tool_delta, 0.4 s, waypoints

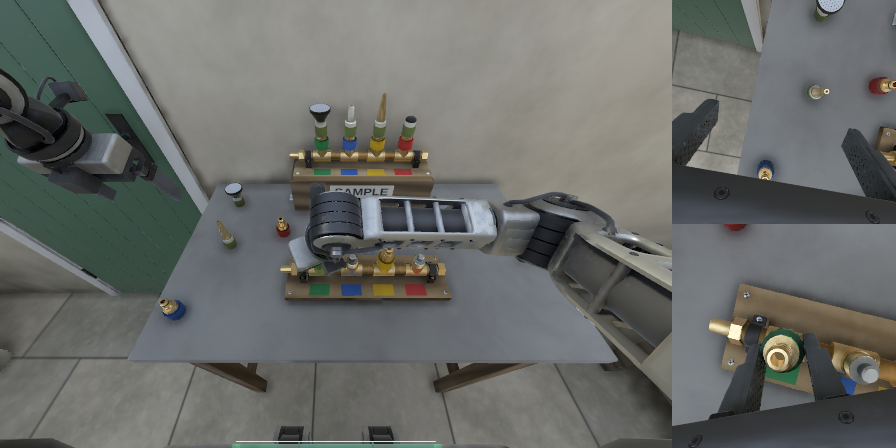R -34 405 259, -16 93 34, 90 -1 44, 34. L -340 271 308, 0 94 34, 100 0 -1, 110. Base. Head 0 49. Camera 494, 0 75 66, 100 0 0

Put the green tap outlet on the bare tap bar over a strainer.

R500500501500500500512 L500500500 B500500500 E500500
